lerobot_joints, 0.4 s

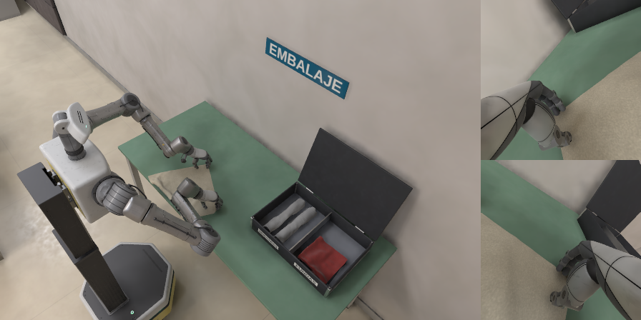R joints 33 51 -75 122 9 -94 111, 514 -243 21, -1 -4 -100, 86 -51 1, 42, tips 14 22 134, 25 79 135, 6 80 135, -11 81 131. L joints 72 32 -108 92 22 -40 88, 655 4 22, 3 3 -100, -86 50 -1, 42, tips 14 -22 134, 25 -80 136, 7 -80 135, -12 -80 131. Torso joints 793. Base. Camera -143 -1110 1603, 47 47 -75, 72 -69 2
{"right_j1.pos": 33.0, "right_j2.pos": 50.9, "right_j3.pos": -75.2, "right_j4.pos": 121.6, "right_j5.pos": 8.9, "right_j6.pos": -94.0, "right_j7.pos": 110.7, "right_grip.pos": 40, "right_thumb_x.pos": 13.8, "right_thumb_y.pos": 21.7, "right_thumb_z.pos": 134.1, "right_index_x.pos": 24.9, "right_index_y.pos": 79.4, "right_index_z.pos": 135.1, "right_middle_x.pos": 6.4, "right_middle_y.pos": 79.6, "right_middle_z.pos": 135.0, "right_ring_x.pos": -11.4, "right_ring_y.pos": 80.6, "right_ring_z.pos": 131.3, "left_j1.pos": 72.3, "left_j2.pos": 32.5, "left_j3.pos": -107.8, "left_j4.pos": 91.8, "left_j5.pos": 22.5, "left_j6.pos": -39.5, "left_j7.pos": 87.6, "left_grip.pos": 40, "left_thumb_x.pos": 13.8, "left_thumb_y.pos": -21.7, "left_thumb_z.pos": 134.2, "left_index_x.pos": 24.9, "left_index_y.pos": -79.9, "left_index_z.pos": 135.6, "left_middle_x.pos": 6.6, "left_middle_y.pos": -79.9, "left_middle_z.pos": 135.3, "left_ring_x.pos": -11.5, "left_ring_y.pos": -80.4, "left_ring_z.pos": 131.4, "t1.pos": 793.1, "forward.pos": 0.0, "left.pos": 0.0, "turn_left.pos": 0.0}

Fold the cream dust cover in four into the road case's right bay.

{"right_j1.pos": 32.7, "right_j2.pos": 50.7, "right_j3.pos": -75.4, "right_j4.pos": 120.8, "right_j5.pos": 8.4, "right_j6.pos": -93.4, "right_j7.pos": 110.8, "right_grip.pos": 40, "right_thumb_x.pos": 13.7, "right_thumb_y.pos": 21.6, "right_thumb_z.pos": 134.0, "right_index_x.pos": 24.9, "right_index_y.pos": 78.7, "right_index_z.pos": 135.2, "right_middle_x.pos": 6.4, "right_middle_y.pos": 80.4, "right_middle_z.pos": 135.0, "right_ring_x.pos": -11.5, "right_ring_y.pos": 80.4, "right_ring_z.pos": 131.3, "left_j1.pos": 71.7, "left_j2.pos": 32.3, "left_j3.pos": -107.7, "left_j4.pos": 91.2, "left_j5.pos": 22.1, "left_j6.pos": -39.3, "left_j7.pos": 87.5, "left_grip.pos": 41, "left_thumb_x.pos": 13.7, "left_thumb_y.pos": -21.9, "left_thumb_z.pos": 134.2, "left_index_x.pos": 24.9, "left_index_y.pos": -79.9, "left_index_z.pos": 135.6, "left_middle_x.pos": 6.6, "left_middle_y.pos": -79.8, "left_middle_z.pos": 135.4, "left_ring_x.pos": -11.5, "left_ring_y.pos": -80.3, "left_ring_z.pos": 131.4, "t1.pos": 793.1, "forward.pos": 0.0, "left.pos": 0.0, "turn_left.pos": 0.0}
